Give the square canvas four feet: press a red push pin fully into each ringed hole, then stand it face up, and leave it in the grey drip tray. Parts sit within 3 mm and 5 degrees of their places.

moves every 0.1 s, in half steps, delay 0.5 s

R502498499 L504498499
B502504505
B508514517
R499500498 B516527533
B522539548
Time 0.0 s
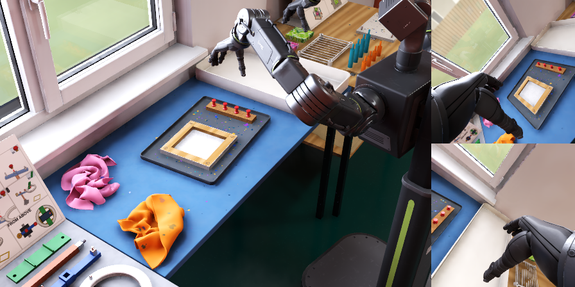C537 R570708710500600500431500573080t513490603i518589604m503590605r489590602l476588586e663664700 L511689600500600500569500427081t513510603i518411604m503410605r489410602l476412586e556663516

B525547557
B526549559
R505496495 B525546556
B521539548
B516529536
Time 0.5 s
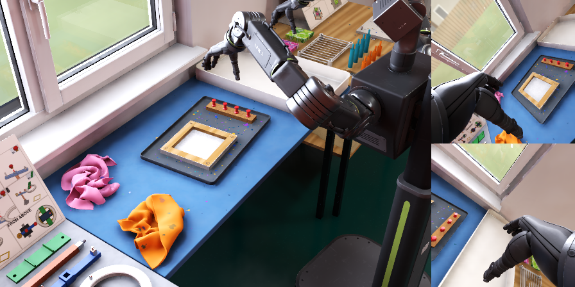C537 R555708704499600500427500568080t513490603i518589604m503590605r489590602l476588586e650664700 L503688590500600500574500432081t513510603i518411604m503410605r489410602l476412586e553663511

B509515519
hold
hold
hold
hold
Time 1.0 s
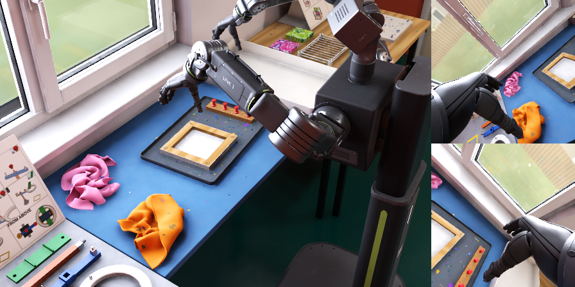C537 R506709673501600500414500552080t513490603i518589604m503590605r489590602l476588586e602664690 L478689551501600500586500448081t513510603i518411604m503410605r489410602l476412586e545663485

hold
hold
hold
hold
hold
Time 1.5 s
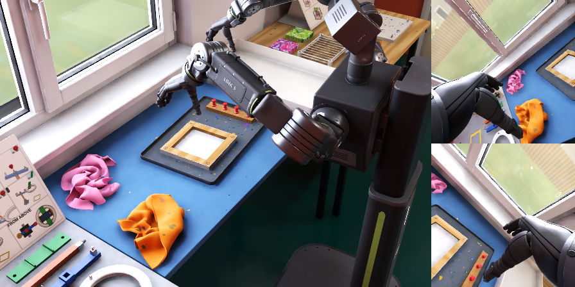C537 R504708671500600500414500550080t513490603i518589604m503590605r489590602l476588586e594664688 L478688549500600500587500450081t513510603i518411604m503410605r489410602l476412586e545663481

hold
hold
L502500498
L500502490502496500500
L495508478506492498500
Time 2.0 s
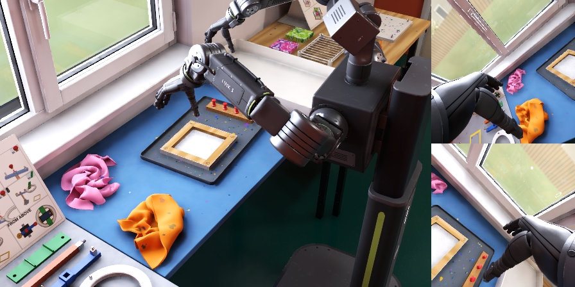C537 R503708671500600500413500550080t513490603i518589604m503590605r489590602l476588586e594664687 L477688548500600500587500450081t513510603i518411604m503410605r489410602l476412586e544663480

L489516462512488496500
L483528450516484494500
L479540443520480493500
L475554445522480491500e495576462
L473570455524480489500e483592464
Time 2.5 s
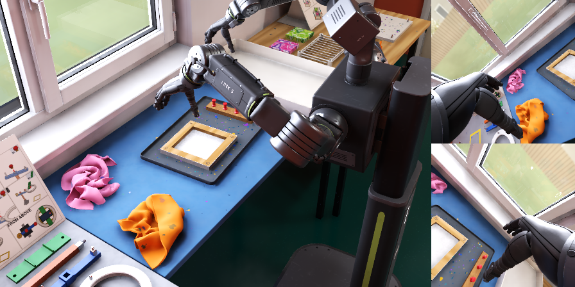C537 R503709671500600500413500550080t513490603i518589604m503590605r489590602l476588586e594664687 L477689547500600501587500451081t513510603i518411604m503410605r489410602l476412586e545664480

L471584473524484485500e471604469
L472594499524488483500e458606481
L473598529522494483500e444604497
L476596563516502484500e428600512
L482586594510508486500e413584530
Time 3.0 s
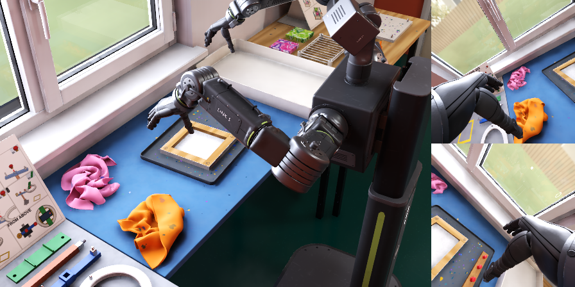C537 R503708670500600500413500550080t513490603i518589604m503590605r489590602l476588586e594664687 L473695538504599514592502461081t513510603i518411604m503410605r489410602l476412586e545675473

L489572618502514490500
L497558630496516496500e402546562
Re498496498 L503542632490518502500e408518568
Re500498498 L507528626486518510500e418492572
L509514616480518515500e426466574
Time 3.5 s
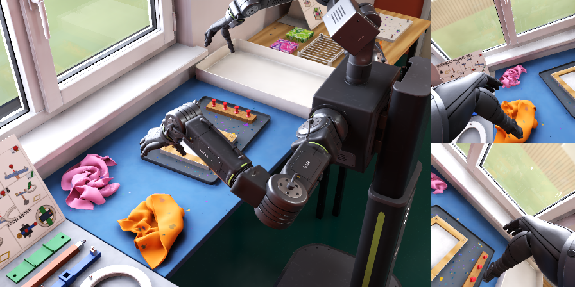C537 R502708670500600500413500550080t513490603i518589604m503590605r489590602l476588586e594664687 L466717541515593533595496468081t513510603i518411604m503410605r489410602l476412586e536697469

L509502602473516521500e436448572
L508496578473512521500e452442565
L505492558475508523500e467440555
L501490540477506521500e479442543
L497490526481504520500e487448536
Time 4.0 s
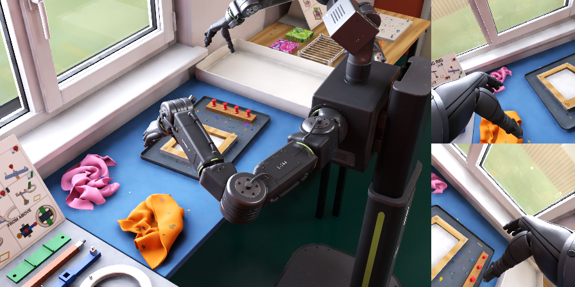C537 R502709670500600500414500550080t513490603i518589604m503590605r489590602l476588586e594664687 L465729568521594526590492456081t513510603i518411604m503410605r489410602l476412586e516706481

L498490516486502516500e491460530
L498492510490500512500e495470520
L500494504494500508500
hold
hold
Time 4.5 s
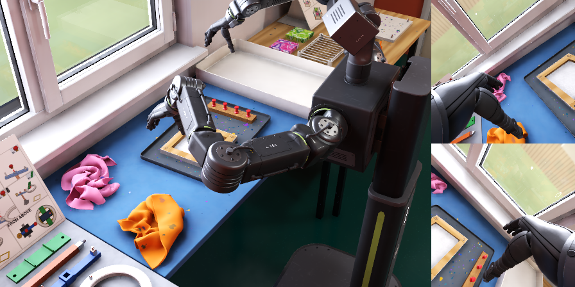C537 R503708671500600500413500550080t513490603i518589604m503590605r489590602l476588586e594664687 L465728582507600506587497450081t513510603i518411604m503410605r489410602l476412586e506694495

hold
hold
hold
L504498500
L506498500
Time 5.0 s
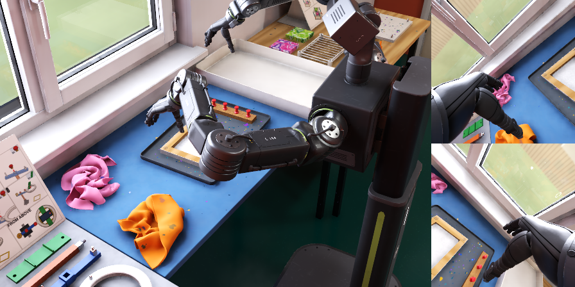C537 R503708671500600500413500550080t513490603i518589604m503590605r489590602l476588586e594664687 L464727583500600500587500450081t513510603i518411604m503410605r489410602l476412586e505688498

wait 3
R510514502t500503501i500497501m500497500r500497500l500498501 L502498500
R518530504t500509501i500491501m500491500r500491500l500494503
R530554509t500512501i500488501m500488500r500488500l500492504
R538570511t500512500i500488500m500488500r500488500
R546584513t500511500i500490500m500488500r500488500l501494503
R550594513t500512500i500489500m500488500r500488500l501491502
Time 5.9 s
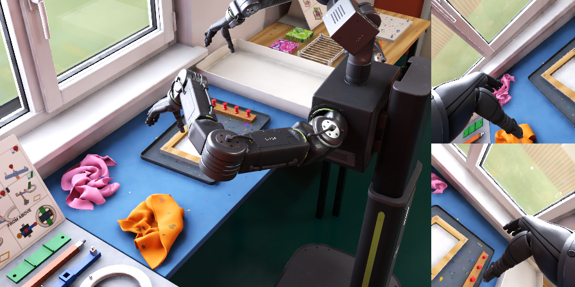C537 R503709671500600500413500550080t513490603i518589604m503590605r489590602l476588586e594664687 L464727583500600500587500450081t513510603i518411604m503410605r489410602l476412586e505688498

R552600513t500512500i500489500m500488500r500489500l500490502e527538531
R552602513i500497500m500499500r500496500l500492501e525540529
R552602513t500500499i500499500m500499500r500499500l500499500
R552602513t500499500i500499500m500499500r500498500l500495500e525564535
R552602515t501511498i500491499m500494499e527572535
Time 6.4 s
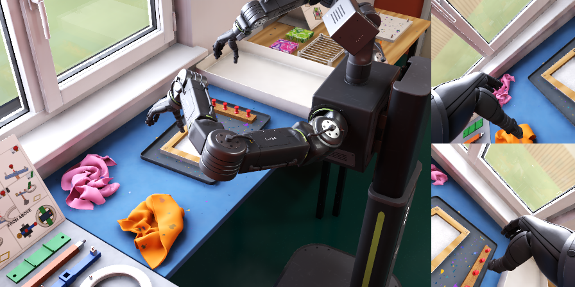C537 R508720672500600500414500550058t513504604i518574605m503575605r490575602l476579590e598668692 L464727583500600500587500450081t513510603i518411604m503410605r489410602l476412586e505688498

R552602515t500501501i500498500m500498500l500499500e527580533
R546604513t500506500i500496500m500498500l500499500e525580529
R540604511t499496500i500502500
R528596507500498500500t500498500i500501500
R518580502
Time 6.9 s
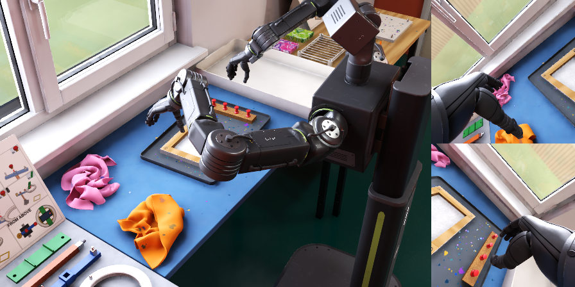C537 R520745676500600500413500550040t513513604i518565606m503566605r490565602l477568592e604678699 L464727583500600500587500450081t513510603i518411604m503410605r489410602l476412586e505688498

R510558500e498546506
R504540500
hold
R502508500
hold
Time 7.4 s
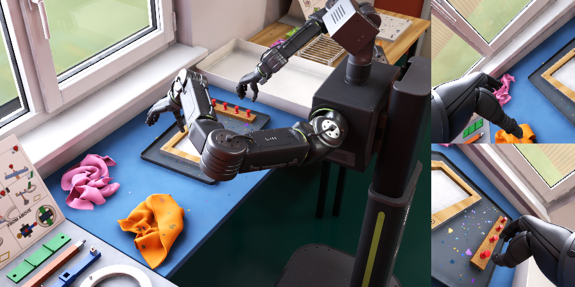C537 R528767679500600500413500550033t513516604i518562605m503563605r490564602l477566592e609694705 L464727583500600500587500450081t513510603i518411604m503410605r489410602l476412586e505688498

hold
hold
hold
hold
R502498498
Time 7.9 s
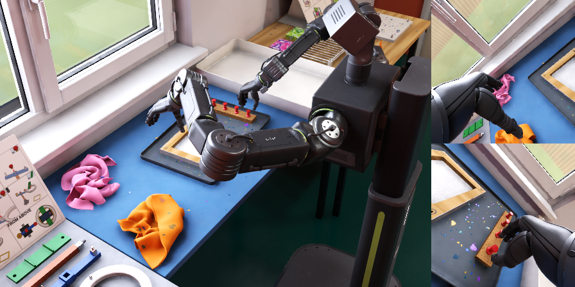C537 R529774679500600500413500549034t513516604i518563605m503563605r490564602l477566592e608701705 L464727583500600500587500450081t513510603i518411604m503410605r489410602l476412586e505688498

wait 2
R502498500
hold
R502500500t500503500i500497500m500497500r500497500l500498500
R502514500t500505500i500495500m500495500r500495500l500496500
R502528500i500495500m500495500r500495500l500496500
R502536500t500504500i500495500m500495500r500495500l500496500
R502534500t500504500i500495500m500495500r500495500l500495500
R502526500t500504500i500495500m500495500r500495500l500495500
R502516500t500504500i500494500m500495500r500495500l500495500
Rt500504500i500494500m500495500r500495500l500494500
Rt500504500i500494500m500495500r500495500l500494500
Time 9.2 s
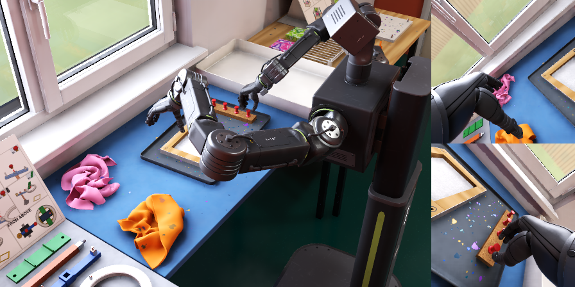C537 R529777679500600500413500549026t513520604i518558605m503558605r490559602l477562592e608702706 L464727583500600500587500450081t513510603i518411604m503410605r489410602l476412586e505688498

Rt500505500i500494500m500495500r500494500l500494500
Rt500505500i500494500m500495500r500494500l500494500
Rt500505500i500497500m500495500r500494500l500494500
Rt499500500i500499499m500495500r500495500l501494500
Rt500505498i499495498m500500499r500494500l501494500
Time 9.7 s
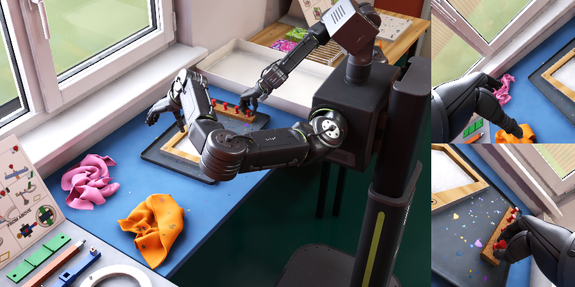C537 R529781679500600500413500549014t513525605i518551606m503552605r490552602l477555592e607705705 L464727583500600500587500450081t513510603i518411604m503410605r489410602l476412586e505688498

R502498498i499494498
R502488498t501507498i500493499m500500499r500496499l500496500
R500476496
R494462486m500498500
R487456470
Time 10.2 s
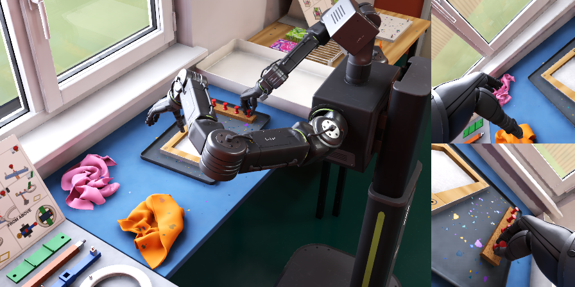C537 R529781679500600500413500549005t513528605i518547606m503545606r490543603l477545592e607705705 L464727583500600500587500450081t513510603i518411604m503410605r489410602l476412586e505688498

R470464439e438478484
R452478409502500502500e403484473
R441490388e377496459
R439496380e377504451
R439496378500500504500e378502439
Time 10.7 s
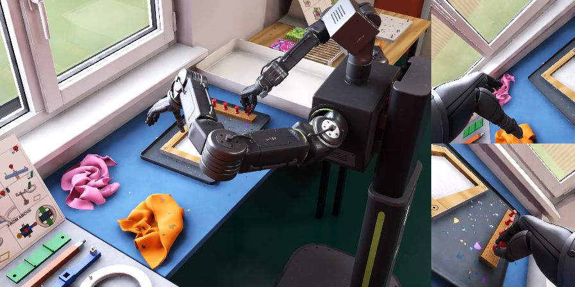C537 R528777678500600500413500549004t512528605i519545606m503545605r489539602l477540592e607704705 L464727583500600500587500450081t513510603i518411604m503410605r489410602l476412586e505688498

R439496378e382498429
R439494378502500504500e386500419
R439496380502500504500e394506411
R439496380e404510406
R439496380500500504500t503507498e414512402
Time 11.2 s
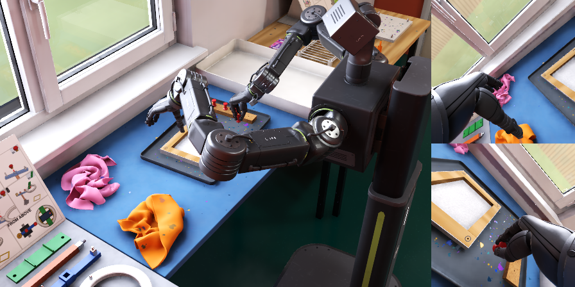C537 R517773657499600501413499550004t512528605i519545606m503545605r489539602l477540592e588701699 L464727583500600500587500450081t513510603i518411604m503410605r489410602l476412586e505688498

R441496384
R445496391500500504500
R454502411
R466510431
R481516461e483532464 Le498498502
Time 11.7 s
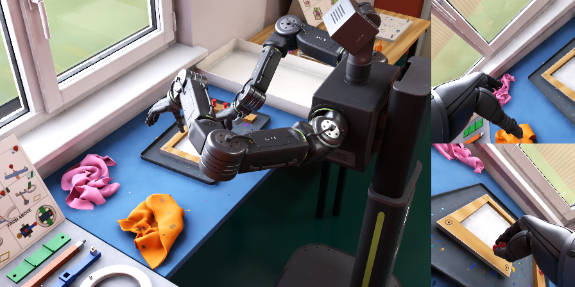C537 R503773630497600502413497550004t512528605i519545606m503545605r489539602l477540592e563701681 L464727583500600500587500450081t513510603i518411604m503410605r489410602l476412586e505688498

R492518484e492530484
R500512498e498522496
hold
R502500502500500502500
hold
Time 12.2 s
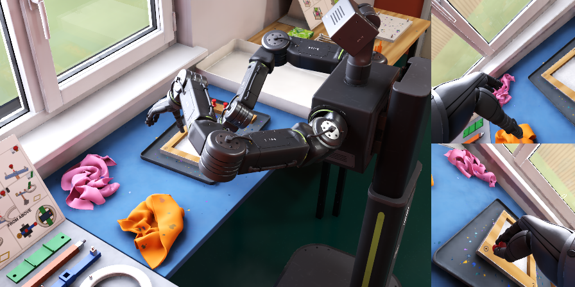C537 R493774610496600502413496550004t513528605i519545606m503545605r489539602l477540592e550706661 L464727583500600500587500450081t513510603i518411604m503410605r489410602l476412586e505689498

hold
hold
hold
hold
R504500502
hold
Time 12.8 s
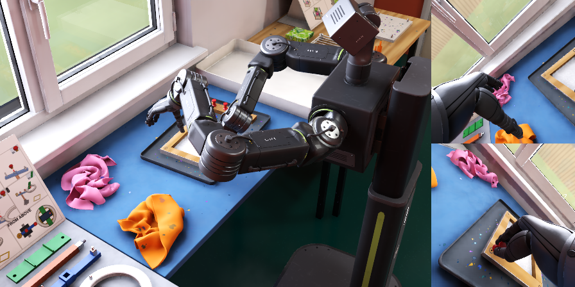C537 R492776609495600502414495550004t513528605i519545606m503545605r489539602l477540592e549710660 L464727583500600500587500450081t513510603i518411604m503410605r489410602l476412586e505689498

hold
R504498500
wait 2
R498502504494500496500
R496504506490500490500e504496508
R496506506488500490500e500488502
R498504504
R500500502494500498500
hold
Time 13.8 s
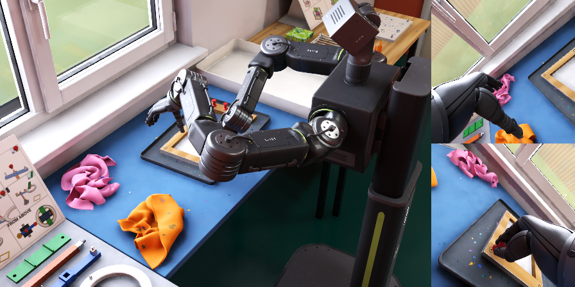C537 R492776609495600502414495550004t513528605i519545606m503545605r489539602l477540592e550710660 L464727583500600500587500450081t513510603i518411604m503410605r489410602l476412586e505689498

hold
hold
R502502502
R502506502
R504510502
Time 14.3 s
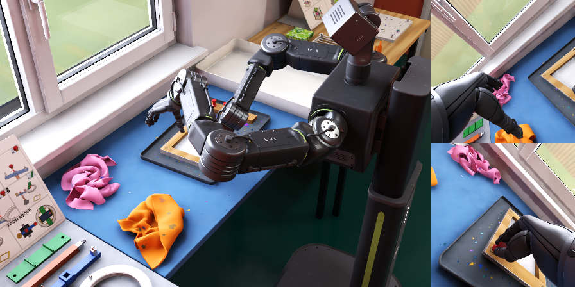C537 R491777609501600496413502550004t513528605i519545606m503545605r489539602l477540592e550708661 L464727583500600500587500450081t513510603i518411604m503410605r489410602l476412586e505689498

R504512500
R502514500e496504492
R502518500
R502520500
R504524500e500526498
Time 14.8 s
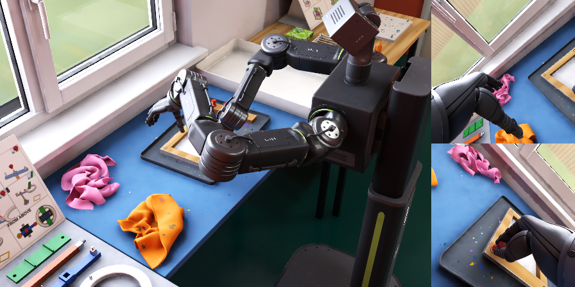C537 R491778610501600495413503550004t513528605i519545606m503545605r489539602l477540592e550709661 L464727583500600500587500450081t513510603i518411604m503410605r489410602l476412586e505689498

R504522500500500498500e500526498
R504522500
R502518500
Rt500508498m500502501
hold
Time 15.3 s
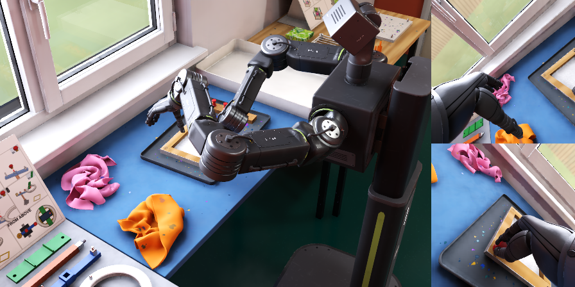C537 R491780610501600496413503550003t513528605i519544606m503544605r489539602l477540592e550709660 L464727583500600500587500450081t513510603i518411604m503410605r489410602l476412586e505688498

hold
R504504500t500506499i499497499m500501502
R504498500t500502500i500499500m500500501
R504496500t500499500i500501500m500501500r500501500
Ri500501500r500502500l500502500
R504496500t500498499i500502500m500502499r500503500l500503500
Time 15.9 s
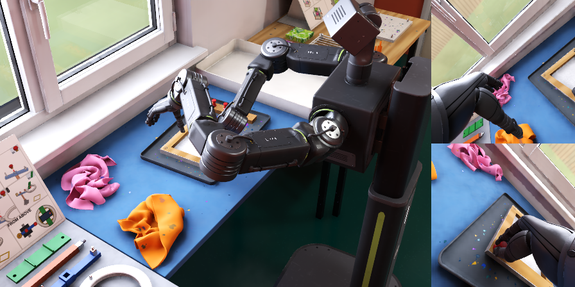C537 R491782610501600496413503550003t514528605i518544606m503544603r489539602l477540592e550712660 L464727583500600500587500450081t513510603i518411604m503410605r489410602l476412586e505689498

R502494500t500497500i500502500m500503500r500503500l500504500
R502486500t500494500i500509501m500507501r500507500l500507500e500486500
R502478504t499490500i499514500m500512501r500514500l499516500e498472500
R508464514t499489500i499516499m500515501r500518501l500518500e504454508
R515458532502500500500t499493500e511440520
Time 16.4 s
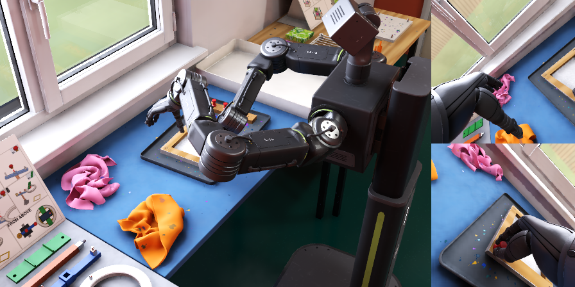C537 R491782609502600496413504550006t514526605i519545606m503545604r489540602l477541592e550712661 L464727583500600500587500450081t513510603i518411604m503410605r489410602l476412586e505689498

R526464563t499498500m500507501r500509500l501508500e525434541
R538478593504500502500i500502500r500506500l500505499e538448561
R543490613e556464583
R545494619504500500500r500502500e564480588
R547496621504500500500e570482584
